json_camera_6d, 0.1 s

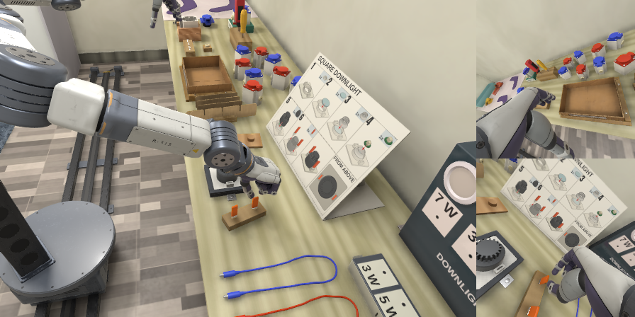R 46 82 784, -4 74 67, 90 -26 35, 5, tips 15 33 123, 16 61 124, 6 43 73, -10 40 65, -21 39 58. L -259 -496 1154, -4 74 67, -68 46 -56, 96, tips 15 12 123, 21 -106 124, 4 -106 125, -13 -107 122, -28 -104 102. Base. Camera 1468, 4 -74 -67
{"right": {"position": [0.046, 0.082, 0.784], "rotation": [-0.439, -0.613, 0.657, 0.898, -0.264, 0.352], "gripper": 0.005, "thumb": [0.015, 0.033, 0.123], "index": [0.016, 0.061, 0.124], "middle": [0.006, 0.043, 0.073], "ring": [-0.010, 0.040, 0.065], "little": [-0.021, 0.039, 0.058]}, "left": {"position": [-0.259, -0.496, 1.154], "rotation": [0.729, 0.480, -0.488, -0.683, 0.464, -0.564], "gripper": 0.096, "thumb": [0.015, 0.012, 0.123], "index": [0.021, -0.106, 0.124], "middle": [0.004, -0.106, 0.125], "ring": [-0.013, -0.107, 0.122], "little": [-0.028, -0.104, 0.102]}, "base": [0.000, 0.000, 0.000]}

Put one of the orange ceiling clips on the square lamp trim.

{"right": {"position": [0.046, 0.083, 0.784], "rotation": [-0.450, -0.607, 0.655, 0.892, -0.273, 0.360], "gripper": 0.015, "thumb": [0.015, 0.026, 0.124], "index": [0.015, 0.067, 0.126], "middle": [0.006, 0.043, 0.075], "ring": [-0.010, 0.040, 0.066], "little": [-0.021, 0.039, 0.060]}, "left": {"position": [-0.259, -0.496, 1.155], "rotation": [0.729, 0.480, -0.488, -0.683, 0.463, -0.565], "gripper": 0.096, "thumb": [0.015, 0.012, 0.123], "index": [0.021, -0.106, 0.124], "middle": [0.004, -0.106, 0.125], "ring": [-0.013, -0.107, 0.122], "little": [-0.028, -0.104, 0.102]}, "base": [0.000, 0.000, 0.000]}
